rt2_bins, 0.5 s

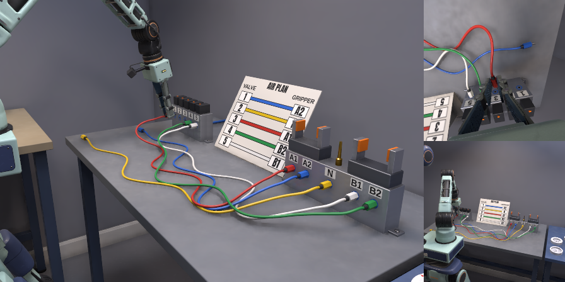R 608 222 95, 25 3 -97, -9 100 1, 15. Base. Camera 19 -992 422, 51 80 -31, 84 -54 0

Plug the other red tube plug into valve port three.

0 142 124 111 127 127 109 254 128 128 128
